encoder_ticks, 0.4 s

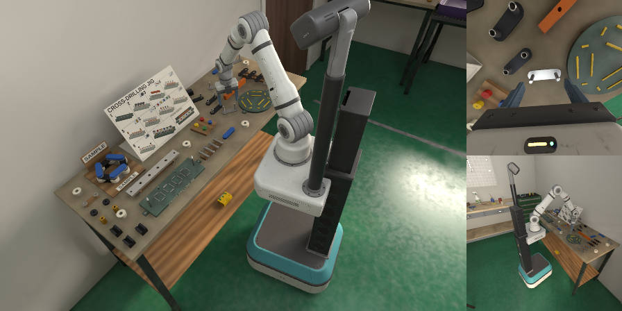R joints 30 35 109 0 36 18, 502 -258 75, 0 -1 -100, -73 -68 0, 81. Torso joints 540. Base. Camera -179 896 1136, 34 -57 -75, -90 -43 -8
2390,2450,3283,2043,2455,2247,81,540,0,0,2048

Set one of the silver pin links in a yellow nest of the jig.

2390,2485,3287,2042,2417,2248,81,540,0,0,2048
